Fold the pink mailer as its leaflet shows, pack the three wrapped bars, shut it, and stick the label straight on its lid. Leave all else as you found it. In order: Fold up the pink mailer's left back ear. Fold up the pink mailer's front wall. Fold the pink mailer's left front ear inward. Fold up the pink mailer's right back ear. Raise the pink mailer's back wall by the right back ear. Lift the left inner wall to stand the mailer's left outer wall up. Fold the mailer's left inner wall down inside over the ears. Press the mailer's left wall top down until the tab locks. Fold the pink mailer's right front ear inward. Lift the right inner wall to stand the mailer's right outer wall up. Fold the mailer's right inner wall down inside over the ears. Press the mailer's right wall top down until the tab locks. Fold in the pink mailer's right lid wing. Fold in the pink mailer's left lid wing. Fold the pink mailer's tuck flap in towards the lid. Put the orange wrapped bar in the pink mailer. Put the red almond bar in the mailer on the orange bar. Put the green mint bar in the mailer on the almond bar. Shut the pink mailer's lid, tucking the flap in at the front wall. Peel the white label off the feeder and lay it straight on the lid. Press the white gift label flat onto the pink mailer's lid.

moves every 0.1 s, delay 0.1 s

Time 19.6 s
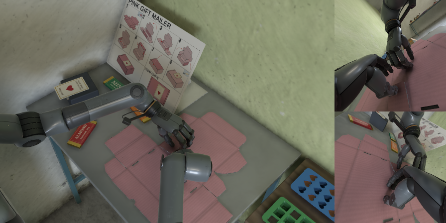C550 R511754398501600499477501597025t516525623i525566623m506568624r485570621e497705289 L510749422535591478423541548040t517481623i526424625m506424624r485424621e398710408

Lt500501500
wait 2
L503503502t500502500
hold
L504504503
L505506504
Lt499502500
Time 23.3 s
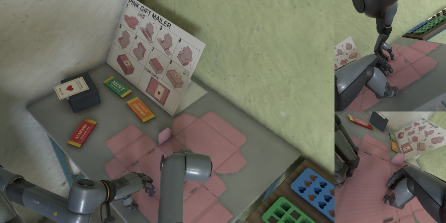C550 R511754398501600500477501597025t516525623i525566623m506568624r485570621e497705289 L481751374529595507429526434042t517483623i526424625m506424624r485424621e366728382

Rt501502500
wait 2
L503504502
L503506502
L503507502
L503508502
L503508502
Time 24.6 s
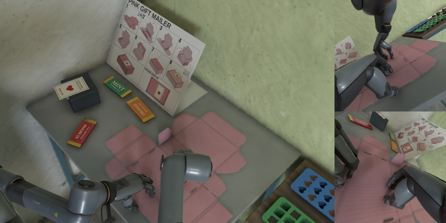C550 R511754398501600500477501597025t516525623i525566623m506568624r485570621e497705289 L482752374529595507429526434042t517482624i526424625m506424624r485424621e366728382

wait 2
L504503503
L505503504
L507503506t500499499
L508503506
L508503506
R502524495 L508503507
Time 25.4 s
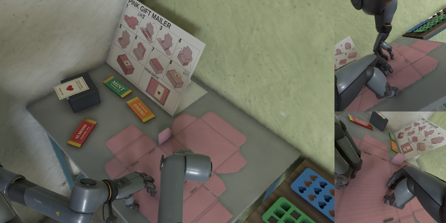C550 R511754398501600500477501597025t516525623i525566623m506568624r485570621e497705289 L483752375529596507429526434045t516486623i526424625m506424624r485424621e368728382

L508504507t501494500
L508504508t501491500
Rt501503500 L503503502500500500500t502489500
L501504501t502486499
Lt502485499
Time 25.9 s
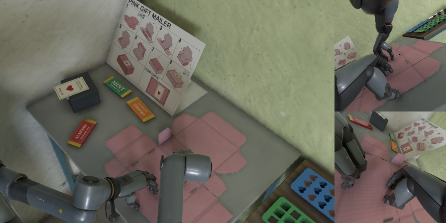C550 R511754397501600500477500597025t516525623i525566623m506568624r485570621e497705289 L484752376528596506429525434049t516490624i526424625m506424624r485424621e368728382

Lt502486499
Lt502486499
Lt502485498
L506504504
L507504506t502484498
L509503508
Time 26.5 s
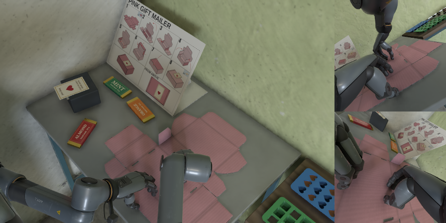C550 R511754397501600500478500597025t516526623i525566623m506568624r485570621e497705289 L483752375528596506429525434046t516487624i526424625m506424624r485424621e368728382

L508501508t502482498
L507498507t502480498
L507494506t502478497
L508491506t502477497
L509489507t503475496e507499505
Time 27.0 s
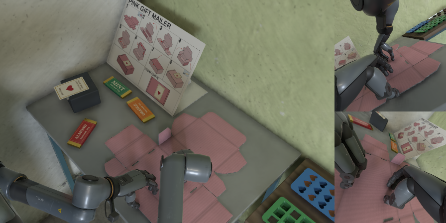C550 R511754397501600500478500597025t516526623i525567623m506568624r485570621e497705289 L484750376528596506429525434049t516489624i526424625m506424624r485424621e369728382

L510487509t503474496e510497513
R502525496 L511487510t503472495e512495518
L512488511t503471495e511495514
Rt501502500 L514489513t504470494
L513490513t504470494
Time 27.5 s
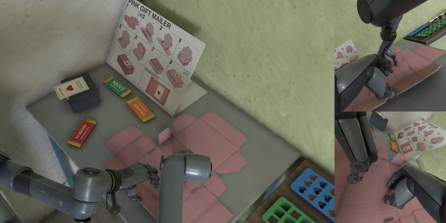C550 R511754397502600500478500597025t516526623i525567623m506568624r485570621e497705289 L486742378528596506429525434047t516488624i526424625m506424624r485424621e374726387

L507492507t504470494
L498496501502499498500t504473494
L482504497506499495500t500499500e473504495
L469511497510500492500t498517504
R502524495 L467520503510500490500t497521505
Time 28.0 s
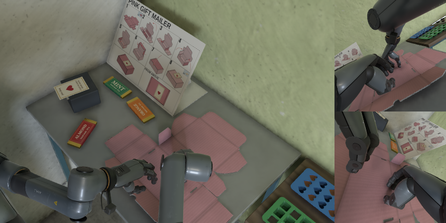C550 R511754398501600500477501597025t516525623i525566623m506568624r485570621e497705289 L479740378534593514432535436026t519466621i526424625m506424624r485424621e365727387

L473525510509500490500t498516503
L483526514507501492500
L491522514505501495500
L498513509
L502505505
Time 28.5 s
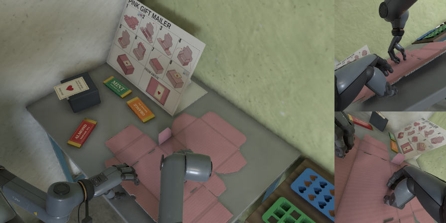C550 R511754398501600500477501597025t516525623i525566623m506568624r485570621e497705289 L470750382546585524437551442041t517482624i526424625m506424624r485424621e350723391

hold
L503502502
R501523495 L504502503
L509502508
L513501513500499500500
L514499513501499499500
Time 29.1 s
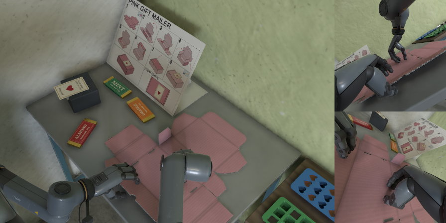C550 R511754398501600500477501597025t516525623i525566623m506568624r485570621e497705289 L472750384546586524437551441041t517482624i526424625m506424624r485424621e352723392

L512496511502500499500
L509489513502499502500e508499506
L508484517501498505500e510499507
L509483521500500507500t500497500e510498509
R501524495 L511485523500503508500e510496514
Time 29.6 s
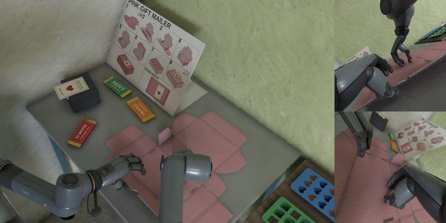C550 R511754398501600500478501597025t516525623i525566623m506568624r485570621e497705289 L475745390544586527437551442045t517486624i526424625m506424624r485424621e355723394

L513489525501506508500t499493499
L515493526501508507500t499491499
L516499527499509507500t498490499
L516504526498510506500t498489499
L516508522497510506500t498489499
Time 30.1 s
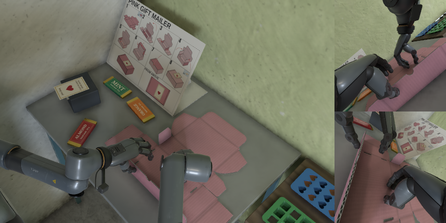C550 R511754398501600500478500597025t516526623i525566623m506568624r485570621e497705289 L480740401535591523425542449046t518487624i526424625m506424624r485424621e360720403

L515510518497509507500
L513512514497507506500t498492499
L511513510498505505500
L510514509499504504500e507494509
L509516509499503503500t499493499e505495507
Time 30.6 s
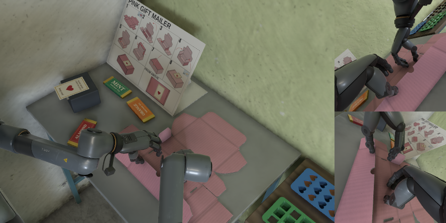C550 R511754397501600500478500597025t516526623i525567623m506568624r485570621e497705289 L486743407528595513414531460042t516483624i526424625m506424624r485424621e366714412

L507517509
R501525496 L506517509
Lt500490499
Lt500490499
hold
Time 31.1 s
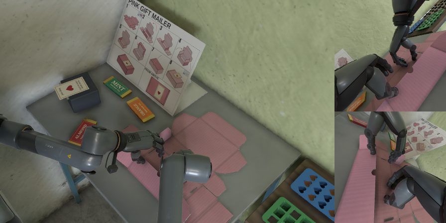C550 R511754397502600500478500598025t516526623i525567624m506569624r485570621e497705289 L487744408526596512412528461043t516484623i526424625m506424624r485424621e367713414

Lt500489499
hold
Lt500488499
hold
L504516508
Lt501487499
hold
R501526496 L505516508
hold
Lt501487500
hold
hold
hold
hold
Lt502487498
hold
hold
hold
hold
hold
Lt502486498
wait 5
Lt502486497
hold
hold
hold
hold
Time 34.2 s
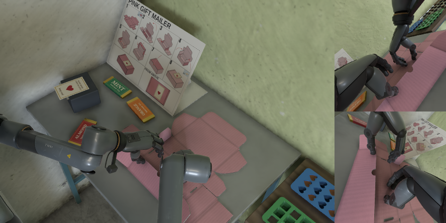C550 R511754397502600500478500598025t516526623i525567624m506569624r485570621e497705289 L487744408525596512412528461042t517483624i526424625m506424624r485424621e367713414

Lt501486499
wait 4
Lt502485499
hold
hold
hold
L500506503502497496500t501492499i500503500m500503500r500504500
L493498496503493493500t500497499i500505500m500505500r500505500
L483493480504488489500t499500500r500505500
L474490467504486488500t500502500i500505500m500505500r500505500e474519465
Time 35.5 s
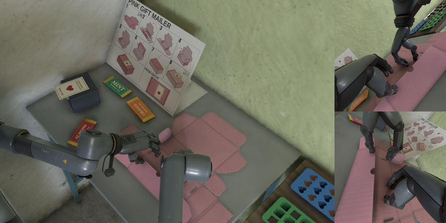C550 R511754398501600500478500597025t516525623i525566623m506568624r485570621e497705289 L484742406530594517417534456035t517479623i526428625m506427624r485428621e364715411

R502525494 L473487476501499497500i500505500m500505500r500505500e475502491
Rt501503500i500501501m500501500 L478485494497515508500i500505500m500505500r500505500e479482524
L481488506494521517500i500505500m500505500r500505500e488470540
Rt501503500 L482492507493520521500i500505500m500505500r500505500
L482495505494518524500i500505500m500505500r500505500
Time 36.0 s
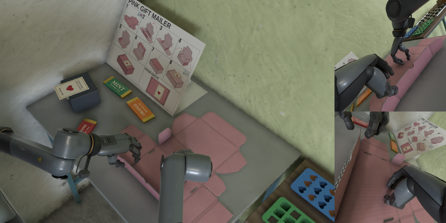C550 R511754398501600500478501597025t516525623i525566623m506568624r485570621e497705289 L469734399520598508407522469029t517481624i525435625m506435624r486436621e353710416

L482498505494518524500i500505500m500505500r500505500
L483500506496521519500i500505500m500505500r500505500
L484503506498525512500i500505500m500505500r500505500
R501524495 L486506505500528505500i500505500m500505500r500506500
L488507505501529499500i500505500m500505500r500506500
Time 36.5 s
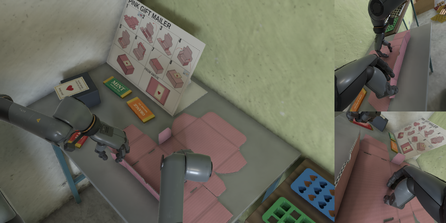C550 R511754398501600499478501597025t516525623i525566623m506568624r485570621e497705289 L458734400495600503401494511021t517481624i524443625m506443625r487443621e352694429

L489508505501529496500i499505500m500505500r500505500
L489509504501529494500t500496500i500501500m500501500
L490516503501527490500t500488499i500504498m500501499
L491525502500523485500t500495500i500502500m500502500
L494537501498518482500t500492500
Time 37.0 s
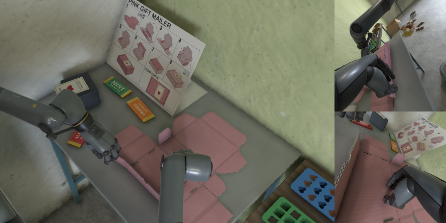C550 R511754398501600500478501597025t516525623i525566623m506568624r485570621e497705289 L451740401514599505418509557009t517473623i524448624m506447624r487448621e340684430

L497543501497513482500t500495501
L500532502499507489500t500494500
L502517503500502496500t500493500
Lt500493500
Lt500494500
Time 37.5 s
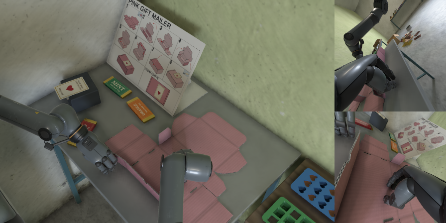C550 R511754398501600500478501597025t516525623i525566623m506568624r485570621e497705289 L450753401531595500429523566000t517465624i524448625m506449625r487448621e336685428

Lt500494500
Lt500495500i500501500
Lt501489496i499507497m500503498
L504502501t502479491i499513494m500506497e497511493
Lt502481492i499512495e494523484
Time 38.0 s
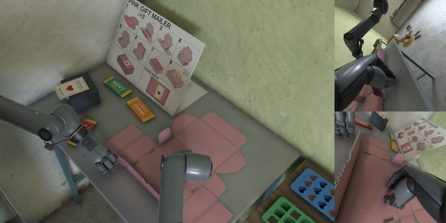C550 R511754398501600499478501597025t516525623i525566623m506568624r485570621e497705289 L451753400532595501429523566000t516458623i524449625m506450624r487448621e336687427

Lt502487495i499508497m500503499e492529478
Lt501496499i500503499m500501500e493530475
Lt501500499i500501499m500499500e495531472
Le498531469
Le500525474
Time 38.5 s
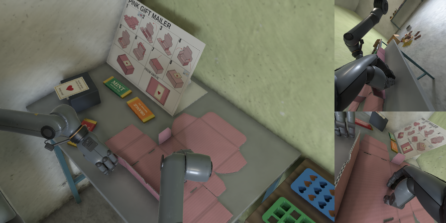C550 R511754398501600499478501597025t516525623i525566623m506568624r485570621e497705289 L451753401531595500429523566000t516459623i524448625m506449624r487448621e333700417

Lm500501500
Lt500498500
hold
hold
L502501503499501500500
L500501511495501496500
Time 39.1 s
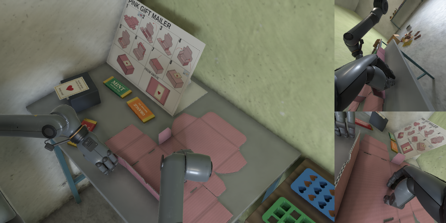C550 R511754398501600500478501597025t516525623i525566623m506569624r485570621e497705289 L450753401531595500429523566000t516460623i524448624m506450624r487448621e333706410

L499501521492500492500
L503501526492499492500
L509500528492498493500
L517497526491497496500
L524496522489497499500
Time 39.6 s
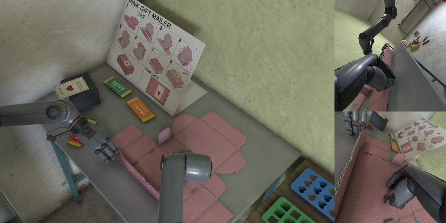C550 R511754398501600500478501597025t516525623i525566623m506568624r485570621e497705289 L453751412544589488432542560000t516460623i524448624m506450624r487448621e334705411

L529495515487496500500
L530495510487495500500i500502500
L521498505492497500500t501497500i500503500
Li500503499
hold
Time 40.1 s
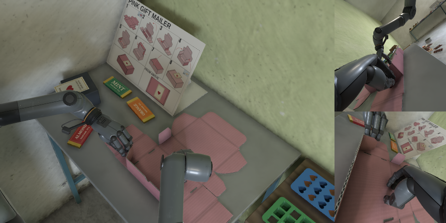C550 R511754398501600499478501597025t516525623i525566623m506568624r485570621e497705289 L463749416545586476429551549000t516460623i524448625m506450624r487449621e344709413

Lt501497499
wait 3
L503503501
hold
hold
L513503500495497501500
L523502498490495500500
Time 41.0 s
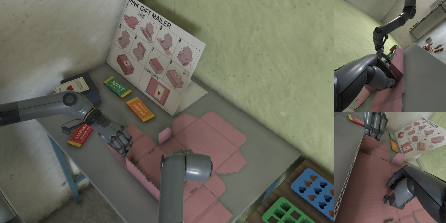C550 R511754398501600499478501597025t516525623i525566623m506568624r485570621e497705289 L464749416546585475428552546000t517459623i524448625m506450624r487449621e345710413

L526501497490497500500t500498499
L522502497491500501500
L520503494492502503500
L519503490493504504500
L518503486494505503500i500501500
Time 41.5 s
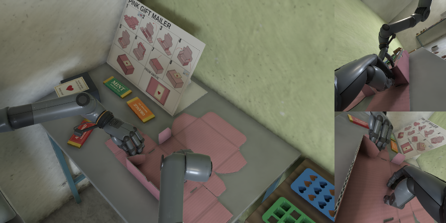C550 R511754398501600499478501597025t516525623i525566623m506568624r485570621e497705289 L475749411544581461427557538000t516460623i524449624m506450624r487448621e356713413

L515503483495504503500
L510503483497502502500
L505504485
L503503491
hold
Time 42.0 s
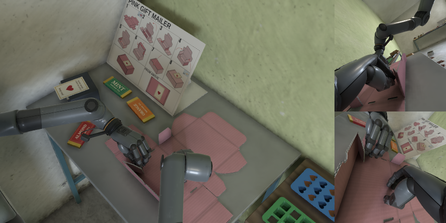C550 R511754398501600499478501597025t516525623i525566623m506568624r485570621e497705289 L478749403540580456427557538000t516460623i524449625m506450624r487448621e360714412

hold
hold
L500495511t501499500i500500499m500498501r500498500
L497486519502498500500t501508501i501490501m500490501r499489501
L491472523505494498500t500519501i502481501m500480501r499484501
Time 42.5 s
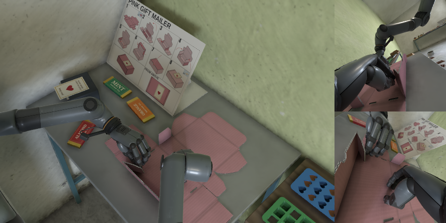C550 R511754398501600499478501597025t516525623i525566623m506568624r485570621e497705289 L477746406541581457427557538000t517461623i524447625m506447625r487446621e358713414

L486465520507490499500t500521500i502479500m500476501r498481500
L490473508507484502500i502484499m500484499r499488499
L498487496505479505500i501491499m500492499r499492499e471488501
L503494489503478505500t500503500r500495500e480499491
L505495487503479505500e491515477
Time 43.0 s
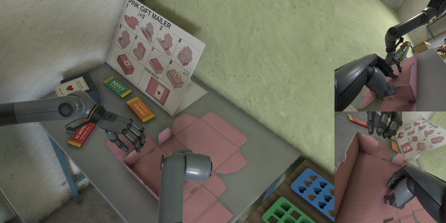C550 R511754398501600499478501597025t516525623i525566623m506568624r485570621e497705289 L472734409547586480416550520040t516481623i526424625m506425624r485426621e343708414

L506497486503479505500r500498500
L507498486503477506500
L506499486504474507500
L506503486504472507500
L506511487504475507500
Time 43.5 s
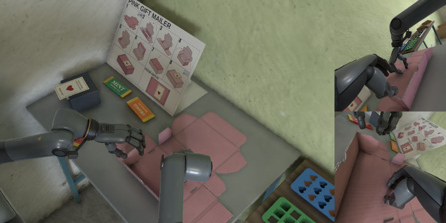C550 R511754398501600499478501597025t516525623i525566623m506568624r485570621e497705289 L473732402541591505410541483041t516482624i526424625m506425624r485424621e349725384

L509527496503484505500
L512537505
L510529508
R501525496 L509527506t503509502
Lt504515504
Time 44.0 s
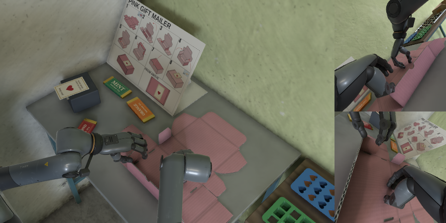C550 R511754397502600500478500598025t516526623i525567623m506569624r485570621e497705289 L475737402537592513413540472029t514470620i526424625m506425624r485424621e353727374

R501526496t501502500i500501501 L509524503t504518504
Lt505520504
R501526496 Lt505522504
L508523503t504511504i500503500m500503500r500504500
Rt501499501i500503501m500502501r500501500 L507516502t502506503i500504500m500505500r500505500
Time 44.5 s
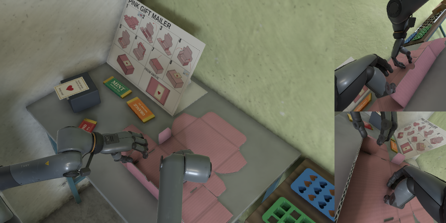C550 R511754397502600500478500598025t516526623i525567624m506569624r485570621e497705289 L475737402537592513412539472032t515473621i526424625m506425624r485424621e354728375

R501526496t501494501i501507501m500505501r500504500 L505507502t502504502i500504500r500505500
Rt501492501i501509501m500507501r499506500 L506492503499501501500t502504502i500504500m500503500r500503500
Rt501491501i501510502m500508501 L508479502499503502500t502499501
Rt501489501i501511502m500508501 L514481501500508506500t501489498i499507499m500503499
R502523495t501488502i501513503m500509502 L520493500500513510500t501484496i499509498m500505499
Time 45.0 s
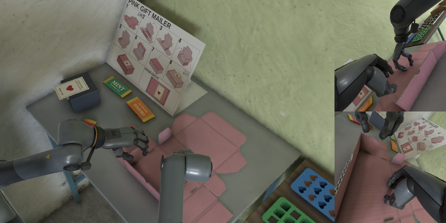C550 R511754397501600500478501597027t516526622i525567623m506572623r485576621e497705289 L478730402533594511409534477025t517472623i526431624m506430624r485430621e359728381

R502513496t501486502i501514503m500508502 L523501500499516511500t500504500i500499500m500500501
R502498497497500501500t501485502i501516502m500508502 L522502499499516512500t500510502i500496501m500498501
R503476499t500489501i501516502m500507502 L521502498500516512500
R507456501500499501500t500501500m500503501 L520501497500516511500m500499500
R523456495504498504500t499505500i500497500m500497500 L519500496500516511500
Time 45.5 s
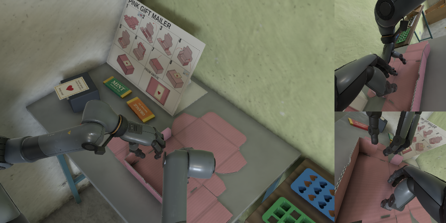C550 R513744397499600498477502597055t517511624i527584626m506581626r485576621e500702288 L488731401514599503401513505029t517476623i526431625m506430625r485430621e377722399

R540470487507497508500t499506499i499492499m500495499 L519502495500516511500
R553484483509497510500 L520510495500515510500
R556493483510496510500 L518519496499513509500
R553504484510496510500t500501500 L509529498499508505500
R543515487509497509500 L502536500
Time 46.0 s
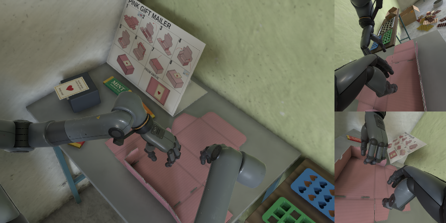C550 R536735390484598512472484595043t516517623i526576625m506576625r485576621e504696288 L497736399498600501404497528029t517476624i526431625m506430625r485430621e390715405

R523534492 L498540500
R507546496502500501500 L499537500
R500536498 L500524500
R500517499 L500510500
L500502500
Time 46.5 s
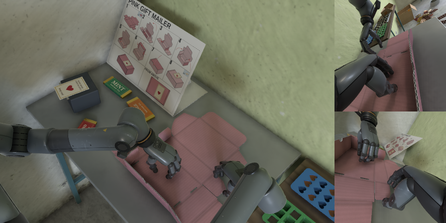C550 R544751388477596518472476593042t517517624i526576625m506576625r485576621e503697296 L497752399498600501404497529029t517476624i526431625m506430625r485430621e388717402

hold
hold
hold
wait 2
L499499499
L497498499
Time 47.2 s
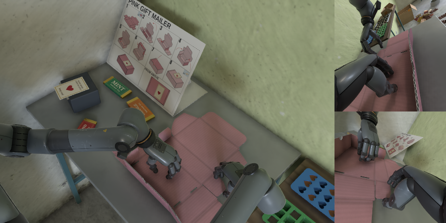C550 R544752388478596518472476593042t517517624i526576625m506576625r485576621e503697296 L497753399498600501404498529029t517476624i526431625m506430625r485430621e388717402

L497498499
hold
hold
hold
L500502500
L500505500
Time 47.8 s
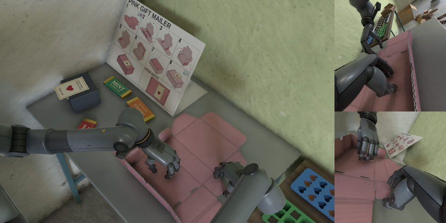C550 R544752388478596518472476593042t517517624i526576625m506576625r485576621e503697296 L496752398498600501404498529029t517476624i526431625m506430625r485430621e387718402

L500507500
L500507500
L500506500
L499505500
hold
